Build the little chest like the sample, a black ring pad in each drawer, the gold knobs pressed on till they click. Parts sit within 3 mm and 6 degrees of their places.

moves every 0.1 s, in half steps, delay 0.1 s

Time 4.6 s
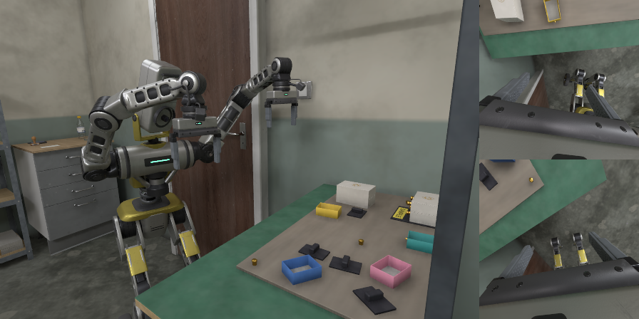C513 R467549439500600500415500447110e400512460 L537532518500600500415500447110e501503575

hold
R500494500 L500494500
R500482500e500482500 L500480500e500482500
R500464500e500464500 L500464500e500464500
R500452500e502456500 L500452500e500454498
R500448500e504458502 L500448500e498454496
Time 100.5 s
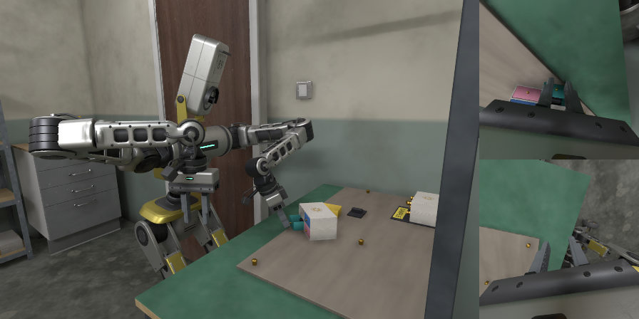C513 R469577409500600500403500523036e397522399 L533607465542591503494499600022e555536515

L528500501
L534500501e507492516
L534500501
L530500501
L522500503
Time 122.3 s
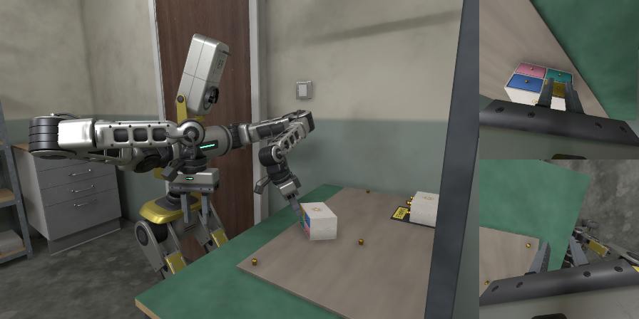C513 R469577409500600500403500523036e397522399 L543599466542591502494500600022e557529523

L448484484477456515500
L449486476473440523500e496504490
L457490467471432527518
L461492461473428527500
L463494461477426527500
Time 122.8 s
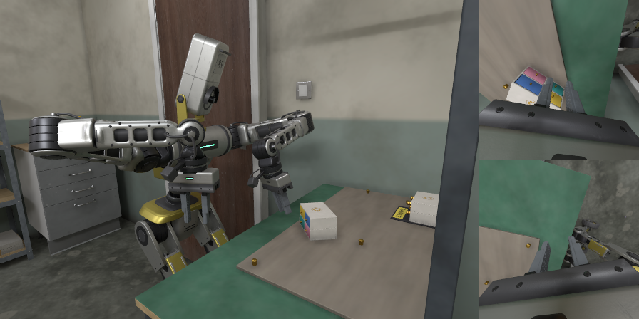C513 R469577409500600500403500523036e397521399 L530595460527596498454515587039e556530520

L465492457481424529500
L467494455483424531500e496514488
L469494455487424532500
L469496455491424532500
L472496453495426532500
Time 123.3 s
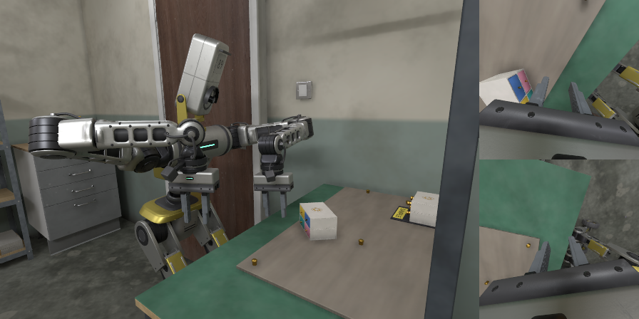C513 R469577409500600500403500523036e397521399 L521593449503600492406506533040e555534516

L474496453499426534500
L474496453503426536500e491518482
L472498453505426536500e489516480
L474498453509426536500e489518482
L476500453513428536500e487520480
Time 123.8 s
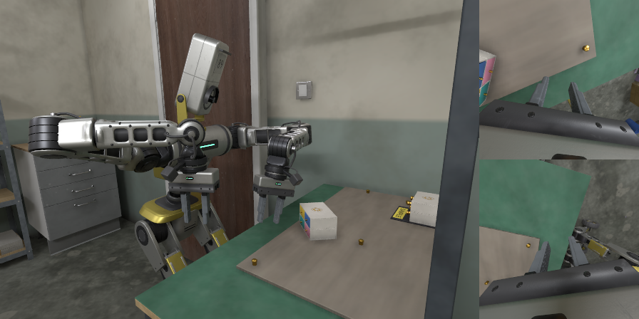C513 R469577409500600500403500523036e397521399 L514592436479597486409475466040e552540510

L476500453517430539500
L475502455521430539500
L477504457525432539500
L479506457527434541500
L481508459531436541500
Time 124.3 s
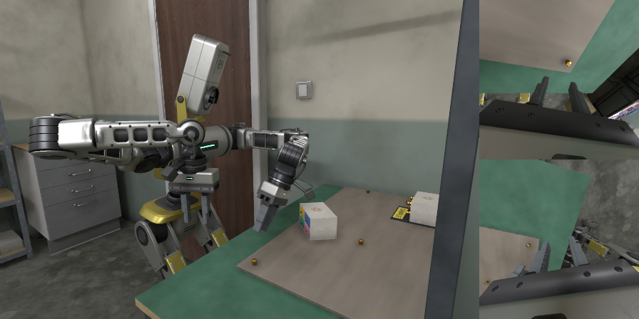C513 R469577409500600500403500523036e397522399 L507592424456588481462463415040e548546504

L481512463535438541500e481522483
L483516469535442541500
L489520476533450537500
L492518486525464529500
L494512492517476519500
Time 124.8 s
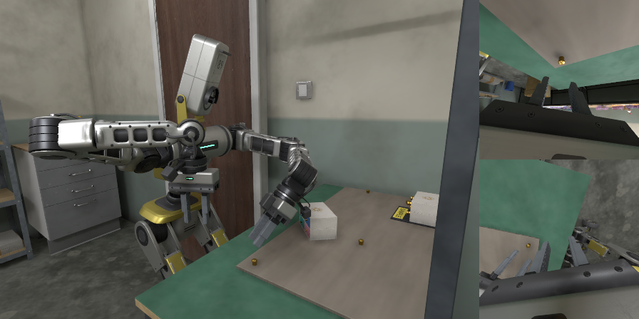C513 R469577409500600500403500523036e397522399 L503596415437574477524490403040e543554499

hold
hold
L500502500500500500500
hold
hold
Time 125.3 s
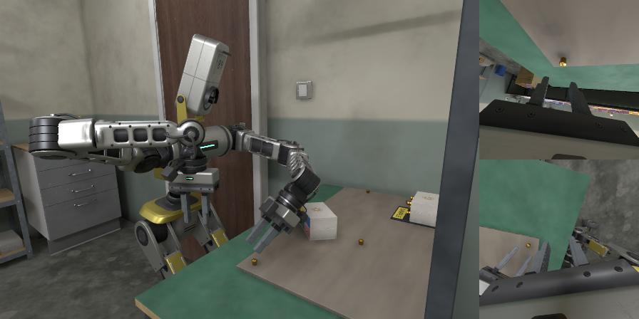C513 R469577409500600500403500523036e397522399 L502598414433570476534500406040e542556499

hold
hold
L500512500
L500524500
L500538498
L500542498
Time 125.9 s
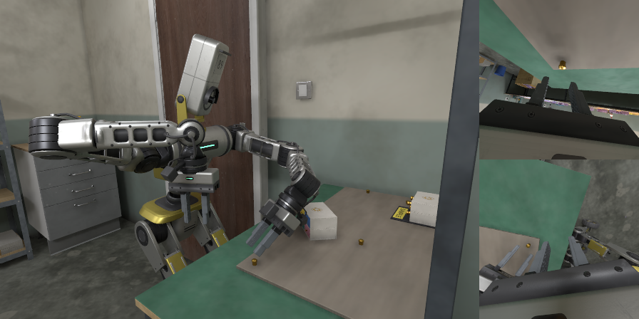C513 R469577409500600500403500523036e397522399 L502600414433570476534500406040e542557499

L500536500
L500524500
L500514500
hold
hold
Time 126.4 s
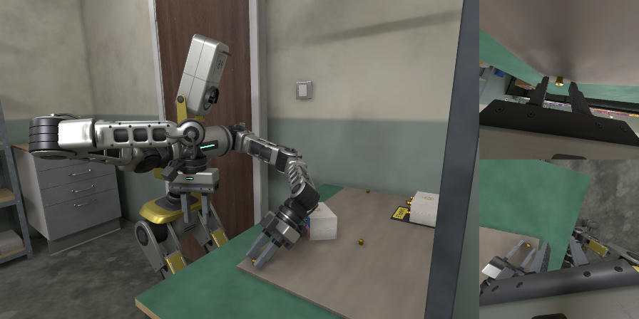C513 R469577409500600500403500523036e397522399 L502608413433570476534500406040e540562499

L500498500500500498460
hold
hold
hold
hold
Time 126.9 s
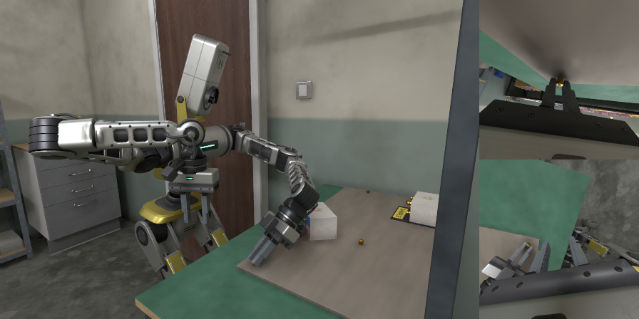C513 R469577409500600500403500523036e397522399 L502608413434571476534500406014e540562498

hold
L500486500
L498472504500500498500
L489460526501502482500e529456519
L482458553501502466500e545426532
L489464582504504448500
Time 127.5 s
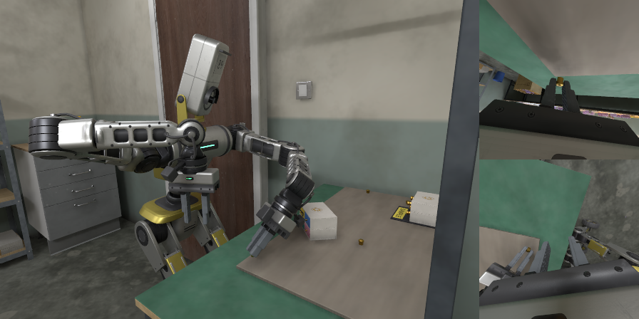C513 R469577409500600500403500523036e397522399 L501602417440577476534497406014e543557500

L505476598506506436500
R510500500502500500500 L522486607508508428500
R526500499 L538492609513508424500
R552500500506500498500 L554498608515510422500e478396511
R576502503510500496500 L567502604519510423500e466408501
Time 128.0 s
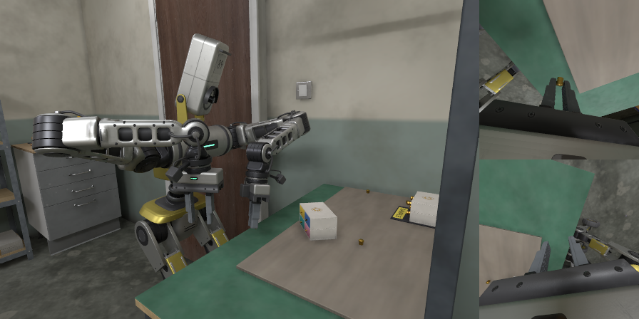C513 R473577409500600501403500523036e400520399 L506597444495599484522485404014e550529509

R592502511512500496500 L581506595523508421500e456430487
R599500519514500496500 L591510581525508421500e451452472
R601498527516502495500 L596516555524508429500e453476464
R601498531516502495500 L595520529522506441500
R599500537514500494500 L574518508515502458500
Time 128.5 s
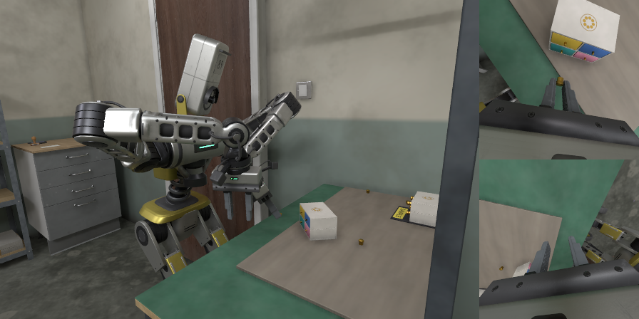C513 R498577414503599514403500524036e422515398 L528600464558581500507495400014e539513506

R599500541516500495500 L546512498509502476500
R595498545516500495500e585508519 L522506497504502488500
R594498549516502495500e583510525
R592498553516502495500e581518527
R590502555518500495500e579524531
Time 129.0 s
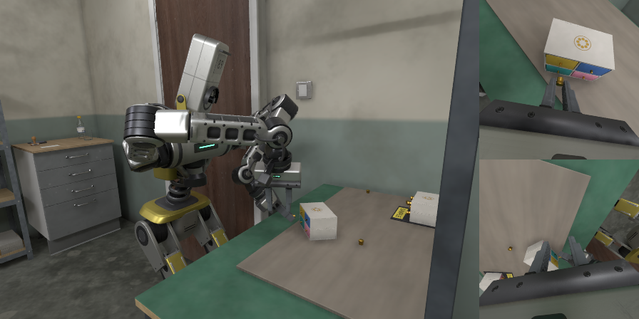C513 R524577426507596529403500524036e446518403 L537602464571571503505500400014e536515501

R588502557518500495500e575526534
R586502561518502495500e573530538
R584504565518502495500e571532544
R580506569518500493500e566532548
R574510576520500493500
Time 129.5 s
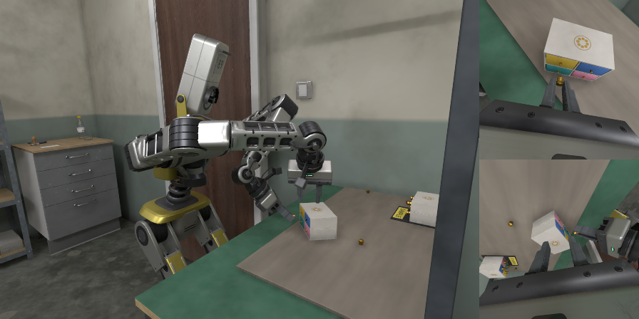C513 R547578442511589545403499525036e467525413 L537602464571571503505500400014e536515501

R565516580522502493500
R543524581520502495500
R519530577518502495500e514542506
R500526558514500494500
R493518534510500496500
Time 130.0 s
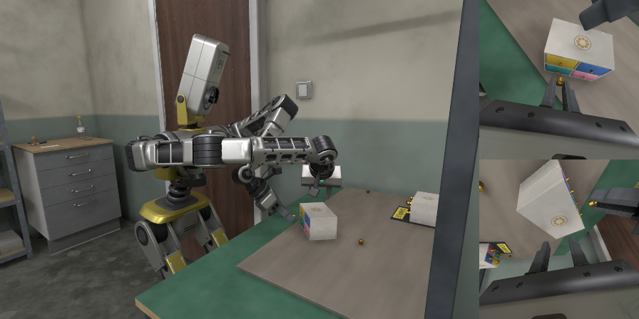C513 R559584463516579560403500525036e478536422 L537602464571571503505500400014e536515501

R494508514
hold
hold
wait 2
R500506500
R500514500
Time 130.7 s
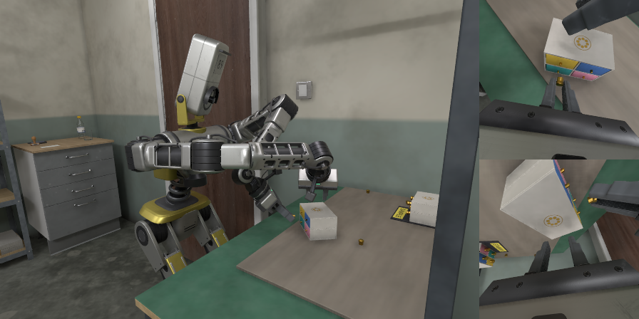C513 R558585466516577562403500525036e477539420 L537602464571571503505500400014e536515501

R500524502500502502500
R500526502
R498522502
R498514500
R500510500
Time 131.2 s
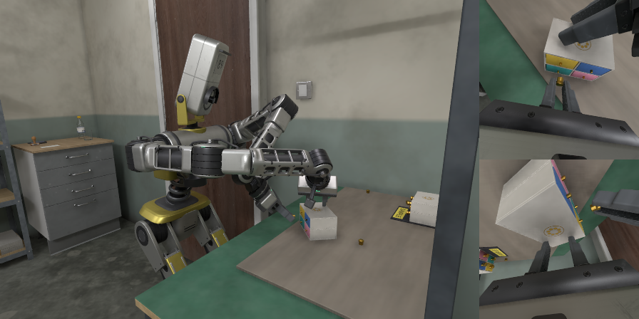C513 R557591466516577562403499526036e478541420 L537602464571571503505500400014e536515501

R502508500
R502514500
R502518502
R502522502
R502526502
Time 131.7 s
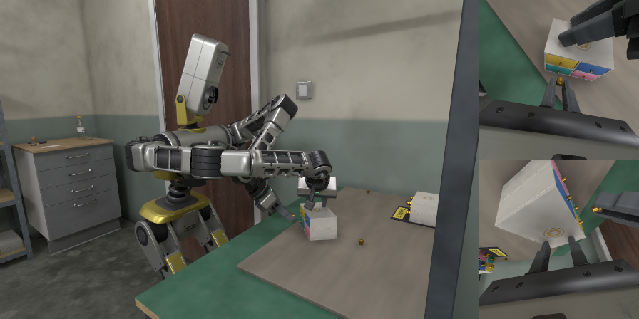C513 R557591466517576563404500526036e478542420 L537602464571571503505500400014e536515501

hold
hold
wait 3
L506508500
R500526502 L510516502
L514524504
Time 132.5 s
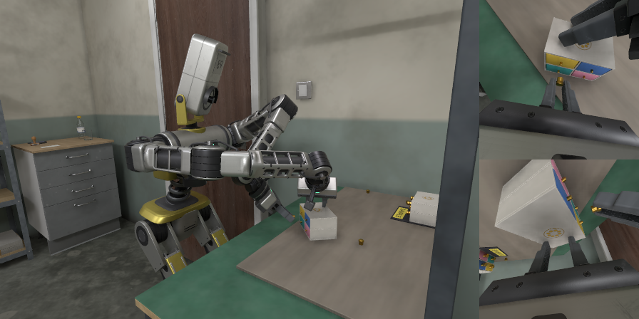C513 R557591466517576563404500526036e478543420 L537603464571571503505500400014e536515501

L516526505e516522503
L516522505e522526507
L514514502e520522507
L510508500
hold
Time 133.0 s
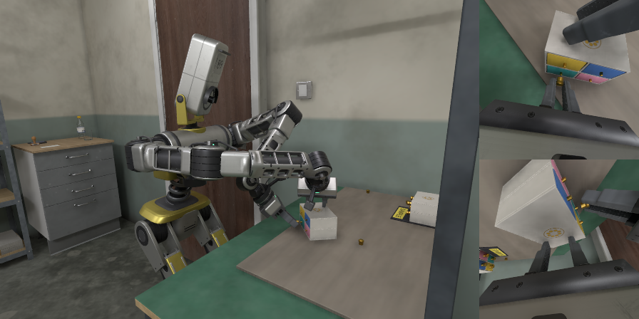C513 R557591466517576563404500526036e477543420 L541608465571571503505500400014e540520501

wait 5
L502502498
hold
hold
hold
L504502498500502500500e506506504
Le512512506
L506502500
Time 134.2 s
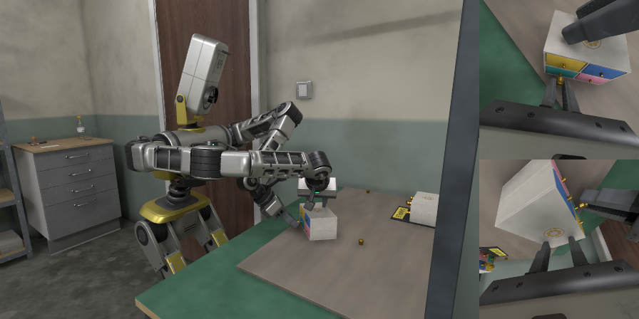C513 R557591466517576563404500526036e477543420 L541608465571571503505500400014e540521502

L506502500e512512506
L506502500e510510506
L506500498e506504504
L506500498
L506502500
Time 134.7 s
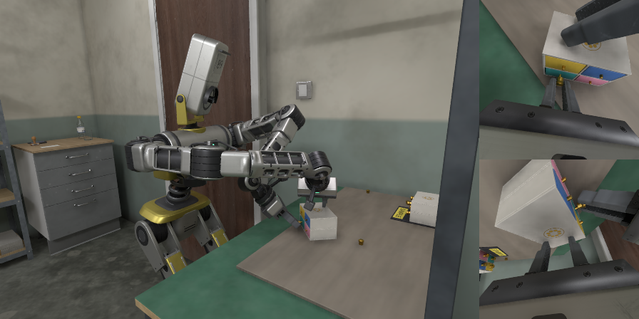C513 R557591466517576563404500526036e477543420 L542608465571571503504500400014e543524503

L508502500
L510502500
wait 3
L508500500
L506498500
L506498498
hold
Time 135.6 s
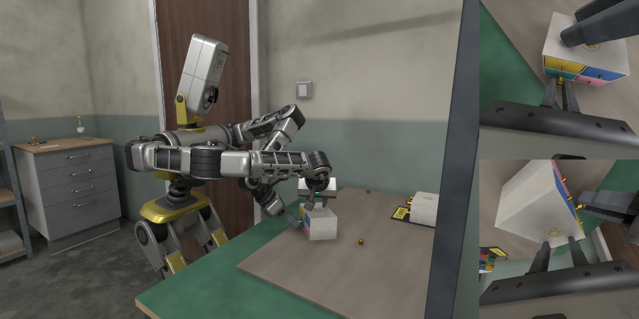C513 R557591466517576563404500526036e477543420 L542608465570571503504500400014e543524504

L506502496
L506504496
L506506498
L504506500
L504506502
hold
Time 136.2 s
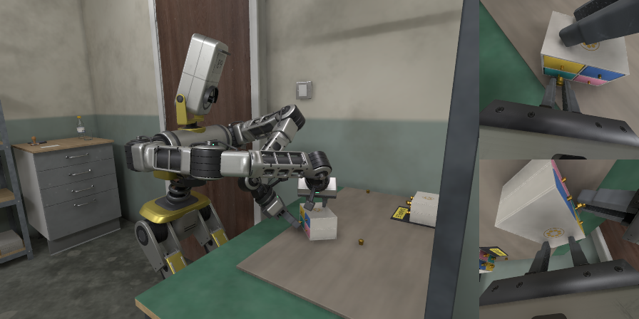C513 R557591466517576563404500527036e477543420 L542608465571571503504499400014e543524503

L504504504
L504502504
L504500504
L504498502
L504498500
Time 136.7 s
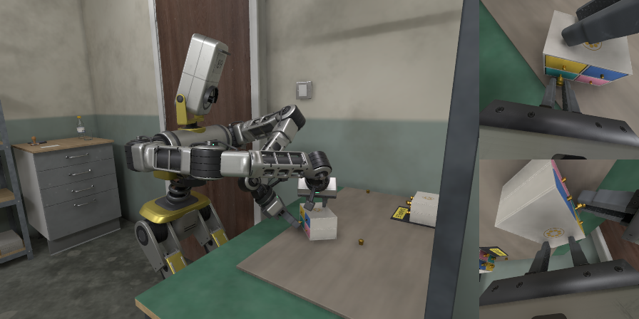C513 R557591466517576563404500527036e477543420 L542608466571571503504500400014e543524503

L504498498
L504498498
L506498496
L506502498
L508504498
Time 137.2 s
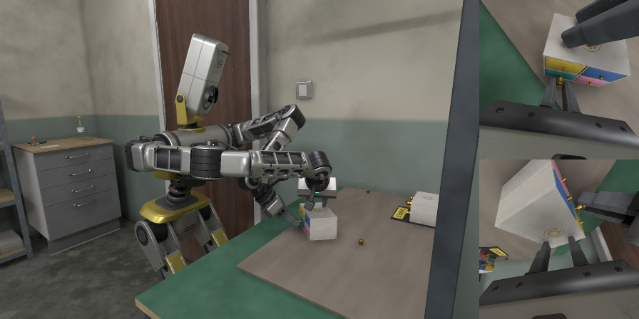C513 R557591466517576563404500527036e477543420 L542608466571571503504500400014e543524504

hold
hold
hold
L504502496
R500528502 L506502496
L508502496
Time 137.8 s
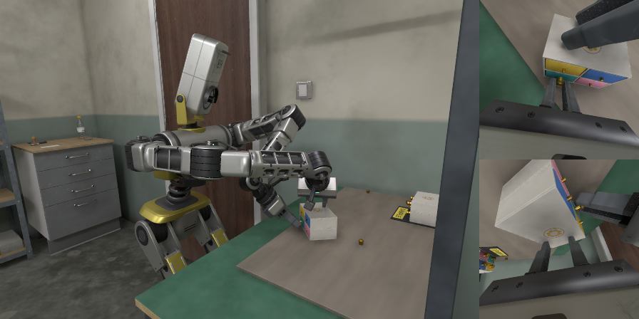C513 R557591466517576563404500527036e477543420 L543608466571570503505500400014e544524504

L508502496500502500500
L510502496
L512504496
L514502496
L516502497e510508508
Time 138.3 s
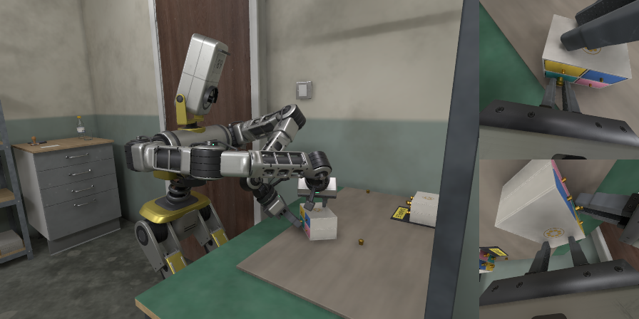C513 R558591466518576563404500527036e478543420 L543608466571571503504500400014e544524504

hold
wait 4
L508502498500500500500
L504502498
L502502498
L502502498500500500516
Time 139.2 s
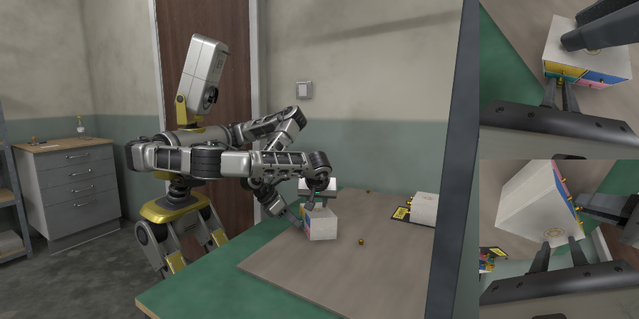C513 R558591466517576563404500527036e478543420 L544608466570571503504500400014e545525505

hold
hold
hold
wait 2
L488496500
L476486501502504500500
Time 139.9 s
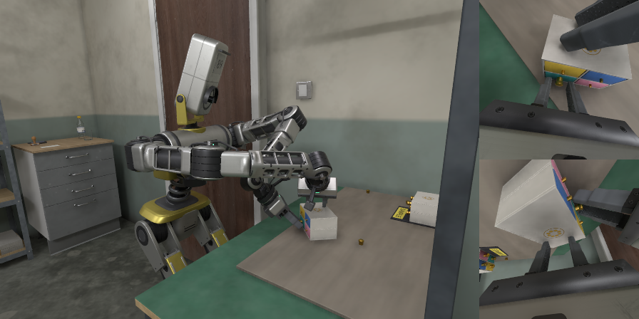C513 R558591466517576563404500527036e477543420 L543608466570571503504500400030e545525505

L468460509512514500500
L471432521524524501500
L491414534534538501500
L515412543544548501510
L543420545550554502500e519432589
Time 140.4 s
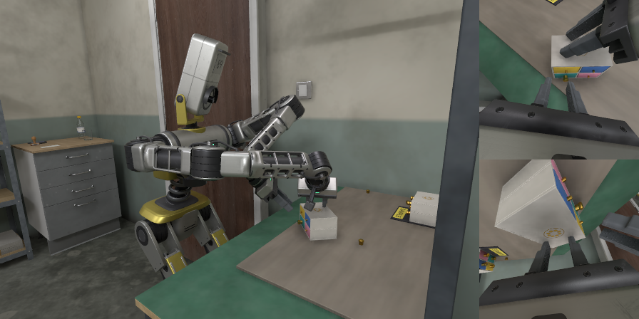C513 R558591466518576563404500527036e478543420 L538592471571571501481520404030e544515509

L565430546552556502500e523444605
L581442547552554500500e524460611
L589454545550554500500e522478613
L595464541548554500500e520490611
L599470539548552498500e519504605
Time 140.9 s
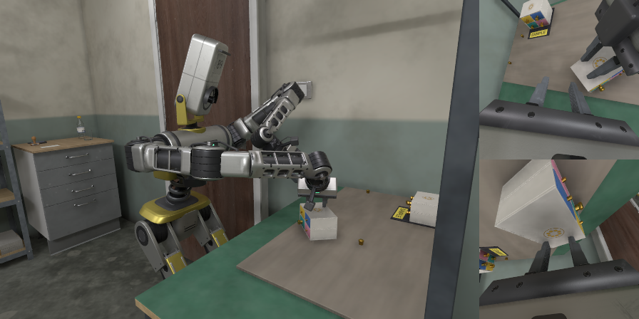C513 R558591466518576563404500527036e477543420 L556575483570572498441556442040e550503537

L603476537548552498500e525530599
L605482535546552498500e529554597
L605488535546550498500e523560585
L605490533544550495500e514554572
L607496532544550495500e510552560
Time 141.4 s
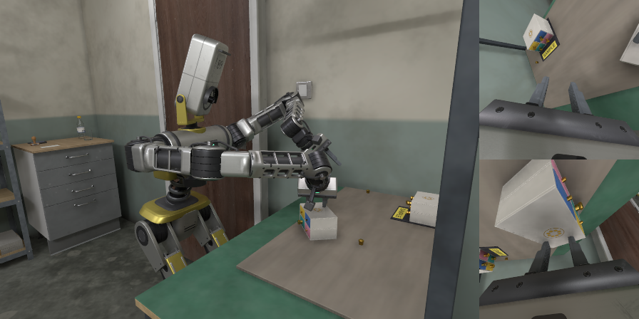C513 R558591467518576563404500527036e477543420 L583569494570572495428570502040e556511563

L607500530544548495500e506544546
L607506530544548495500e505540534
L607510528542548493500e503532524
L607514526542548493500e504524512
L607520522542548495500e506524502
